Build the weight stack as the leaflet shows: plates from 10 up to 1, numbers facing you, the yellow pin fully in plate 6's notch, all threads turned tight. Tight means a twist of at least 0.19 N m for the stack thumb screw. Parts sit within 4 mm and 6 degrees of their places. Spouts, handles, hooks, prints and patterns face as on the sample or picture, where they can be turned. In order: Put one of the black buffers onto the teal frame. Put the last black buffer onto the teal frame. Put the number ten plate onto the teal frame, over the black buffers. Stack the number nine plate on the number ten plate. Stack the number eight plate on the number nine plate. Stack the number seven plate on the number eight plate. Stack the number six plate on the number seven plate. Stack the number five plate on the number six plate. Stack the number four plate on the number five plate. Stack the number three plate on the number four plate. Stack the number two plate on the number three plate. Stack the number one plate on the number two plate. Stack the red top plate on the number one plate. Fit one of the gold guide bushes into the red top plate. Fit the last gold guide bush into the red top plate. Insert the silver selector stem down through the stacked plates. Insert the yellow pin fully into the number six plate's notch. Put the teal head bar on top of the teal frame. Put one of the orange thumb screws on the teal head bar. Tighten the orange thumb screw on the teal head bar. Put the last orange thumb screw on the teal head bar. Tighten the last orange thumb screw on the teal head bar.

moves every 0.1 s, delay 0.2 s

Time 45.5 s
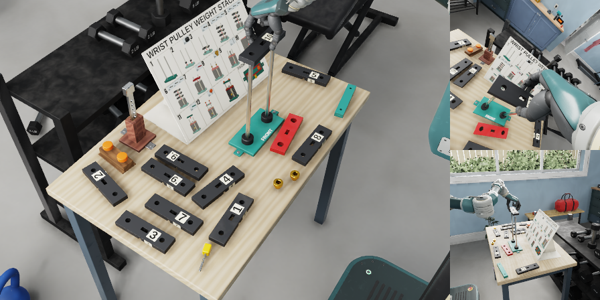C548 R522692514496600496418499557040t514518624i524573625m507573625r490543556l478541551e615658546

hold
R500503498499500501500t505534490l500501500
R500508498498500502500
R500511498498500502500
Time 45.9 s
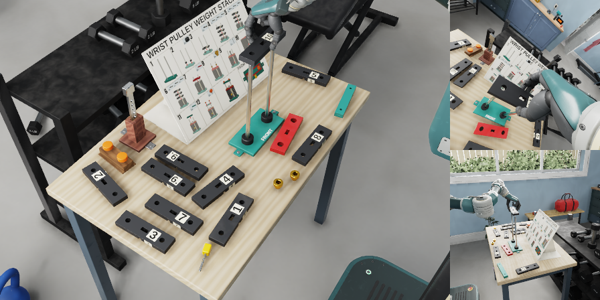C548 R522692514495600496418499557040t514518624i524573625m507573625r490543556l478541551e615658546

R500509498
R500508498499500501500
R500507498e503501501
R500504498
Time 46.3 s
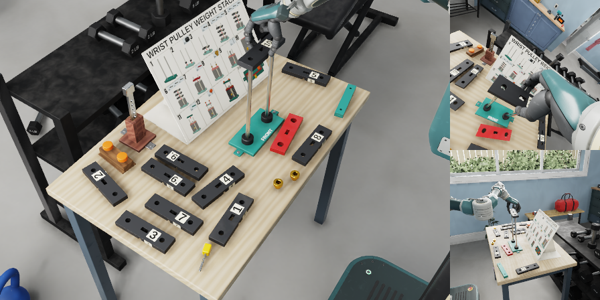C548 R522697514493600493418498557040t515518624i524573625m506573625r490543556l478542551e616662546

hold
hold
R500508498503500498500
R500520497506500496500
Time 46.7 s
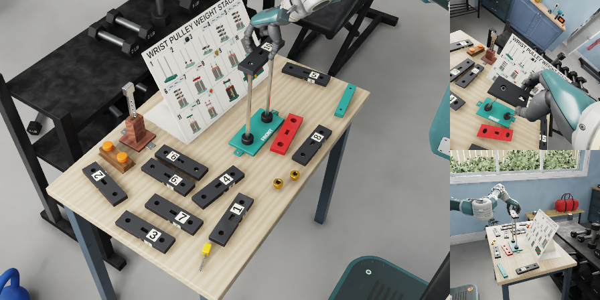C548 R521699514493600493418498557040t515518624i524573625m507573625r490543556l478542551e617662546

R499530497507500495500
R499532497507500496500
R500538497
R500543497502500499500e499519496
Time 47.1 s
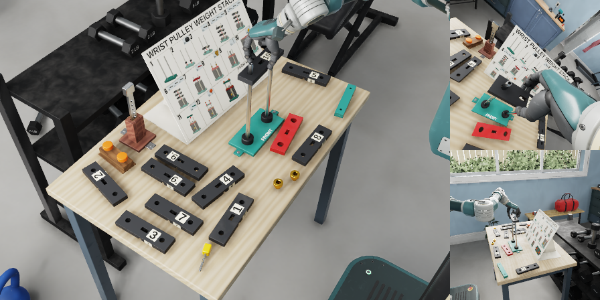C548 R521711514499600502418498557040t515518624i524573625m507573625r490543556l478542551e613666544

R500546498e500519496
R500547498e501522495
R501550498e502525494
R500551498e501524493
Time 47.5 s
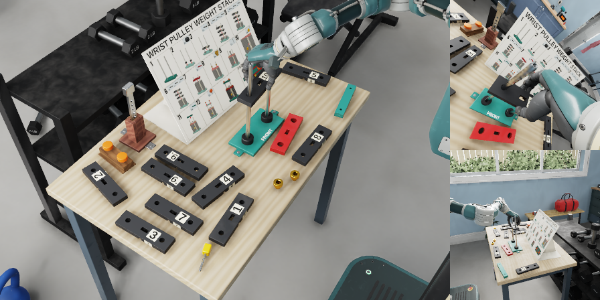C548 R521730514500600503418498557040t515518624i524573625m506573625r490543556l478542551e613674542

R500549498e500523492
R501547497e499522491
R501541498e499520491
R500531498e499515493
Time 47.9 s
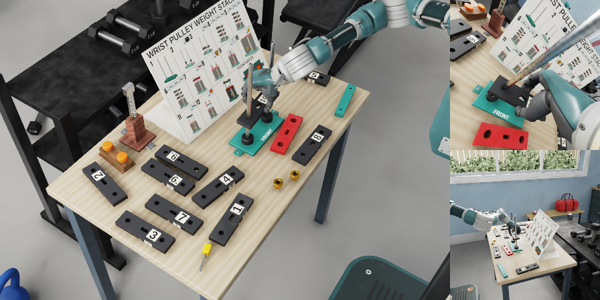C548 R521751514500600503418498557040t515518624i524573625m506573625r490543556l478542551e612684539

R500522498t503534490
R500514498
R500507498
hold
